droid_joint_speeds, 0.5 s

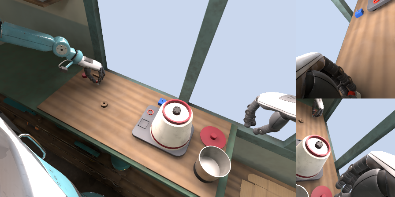R joints 97 63 -71 88 108 -76 -31, 526 -320 295, 0 -1 -100, 55 83 0, 7, tips 15 36 125, 24 57 126, 7 58 125. L joints 91 65 -113 94 98 -22 -18, 518 326 38, 3 -3 -100, -79 61 -4, 7, tips 15 -35 124, 24 -55 126, 7 -58 126. Torso joints 297. Base. Camera 165 -236 657, 53 37 -76, 63 -78 7

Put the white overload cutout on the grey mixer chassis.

[0.00, 0.00, 0.00, 0.00, 0.00, 0.00, 0.00, 0.93, 0.000, 0.000, 0.000, 0.000, 0.000, 0.000, 0.000, 0.000, 0.000, 0.25, -0.12, -0.15, 0.22, -0.50, -0.05, 0.71, 1.00, 0.000, 0.000, 0.000, -0.001, 0.003, -0.002, -0.001, 0.002, -0.001, -0.001, 0.000, 0.000, 0.000]
